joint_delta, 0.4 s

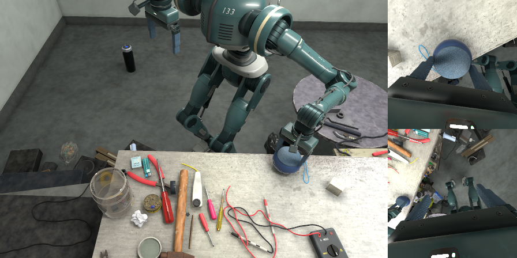R joints 129 4 -98 73 -51 97 -111, 414 40 1177, 0 0 -100, 0 -100 0, 110. L joints -41 57 51 115 71 -103 0, 254 523 873, 1 -1 -100, 2 -100 1, 85. Torso joints 365. Camera 898 690 1699, -44 -46 -77, -73 69 1

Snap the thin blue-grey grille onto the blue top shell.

R500501500501500500500500 L500498492498495508499495
